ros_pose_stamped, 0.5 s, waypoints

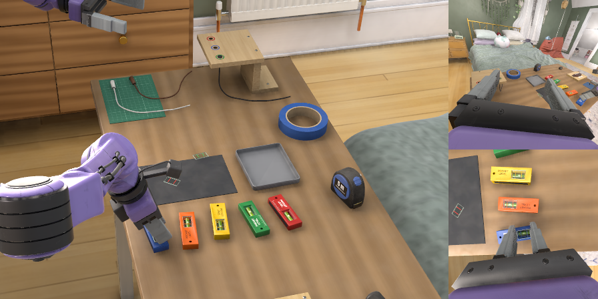R 467 -165 34, 40 4 -91, 10 -99 0, 29. L 497 282 241, 85 -52 -10, -53 -85 -5, 94. Camera 282 -1146 1038, 23 74 -63, 96 -27 4
right_pose: {position: {x: 0.4668, y: -0.1653, z: 0.0340}, orientation: {x: -0.977, y: -0.049, z: -0.208, w: 0.011}}
right_gripper: {position: 0.0294}
left_pose: {position: {x: 0.4967, y: 0.2817, z: 0.2410}, orientation: {x: 0.709, y: -0.218, z: 0.650, w: 0.167}}
left_gripper: {position: 0.0940}

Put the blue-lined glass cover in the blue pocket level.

right_pose: {position: {x: 0.4671, y: -0.1650, z: 0.0315}, orientation: {x: -0.977, y: -0.049, z: -0.208, w: 0.011}}
right_gripper: {position: 0.0268}
left_pose: {position: {x: 0.4967, y: 0.2820, z: 0.2408}, orientation: {x: 0.709, y: -0.218, z: 0.650, w: 0.167}}
